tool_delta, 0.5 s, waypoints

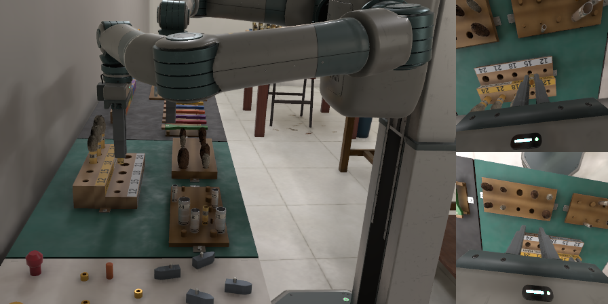R -132 373 1272, -1 100 0, 9 0 -100, 35. L -228 409 1088, 1 100 1, 9 0 -100, 14. Base. Camera 522, 2 34 94, 100 -5 0

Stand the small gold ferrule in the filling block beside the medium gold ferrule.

R593546547500501500500 L427492509500499500486 B500500500
